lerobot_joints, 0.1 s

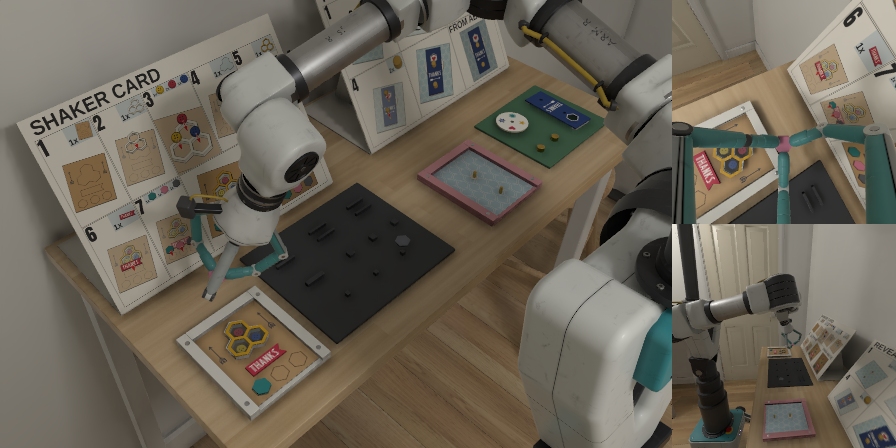R joints 113 8 -106 98 -94 59 -34, 516 187 48, 31 26 -92, 60 -80 -3, 15, tips 0 -13 166, 13 7 167, -13 7 167. Torso joints 270. Camera -87 468 808, 54 -46 -71, -65 -76 0
{"j1.pos": 113.3, "j2.pos": 8.5, "j3.pos": -106.3, "j4.pos": 97.6, "j5.pos": -93.8, "j6.pos": 58.9, "j7.pos": -34.1, "grip.pos": 9, "thumb_x.pos": 0.0, "thumb_y.pos": -13.3, "thumb_z.pos": 165.9, "index_x.pos": 12.8, "index_y.pos": 7.0, "index_z.pos": 166.8, "middle_x.pos": -12.5, "middle_y.pos": 6.8, "middle_z.pos": 167.0, "t1.pos": 270.0}

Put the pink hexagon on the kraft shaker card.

{"j1.pos": 114.1, "j2.pos": 10.0, "j3.pos": -104.8, "j4.pos": 107.4, "j5.pos": -102.8, "j6.pos": 57.7, "j7.pos": 0.4, "grip.pos": 0, "thumb_x.pos": 0.0, "thumb_y.pos": -9.2, "thumb_z.pos": 163.8, "index_x.pos": 5.8, "index_y.pos": 3.1, "index_z.pos": 163.7, "middle_x.pos": -5.6, "middle_y.pos": 3.8, "middle_z.pos": 163.1, "t1.pos": 270.0}
